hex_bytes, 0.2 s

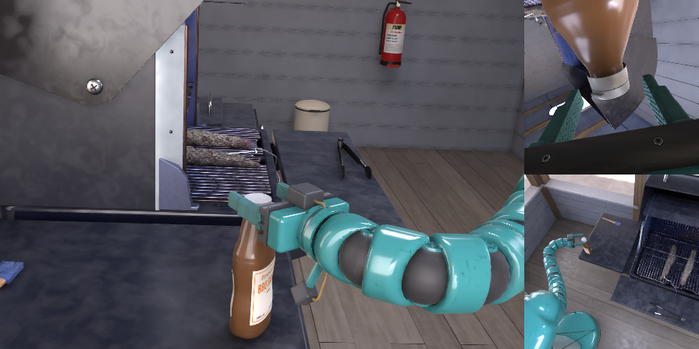R 16 334 851, -57 0 82, -82 0 -57, 70. Camera 543, 2 33 94, 100 -6 0

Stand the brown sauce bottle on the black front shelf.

80580C8068008008005D0
